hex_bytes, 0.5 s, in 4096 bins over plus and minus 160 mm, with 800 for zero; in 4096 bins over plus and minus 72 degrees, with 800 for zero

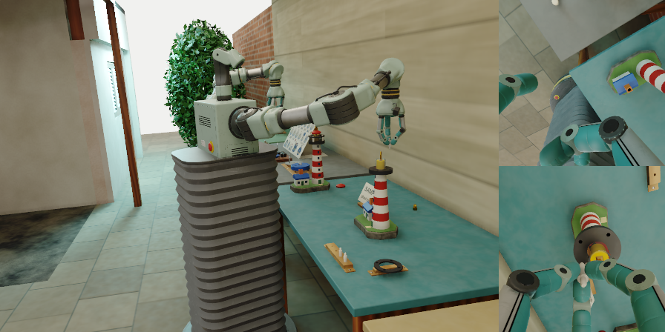R 476 285 1423, 0 100 0, -81 0 59, 6, tips 0 -10 146, 10 6 146, -9 5 147. L 132 256 2230, -1 100 0, 99 1 14, 77, tips 0 -26 104, 49 -28 147, -49 -28 146. Base. Camera 643, -2 23 97, 100 7 0

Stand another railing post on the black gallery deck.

8077F9A94800800800FFF8008008008008008008008008007F67FF7FC80080080075A8007FF80C800800800800800800800800800
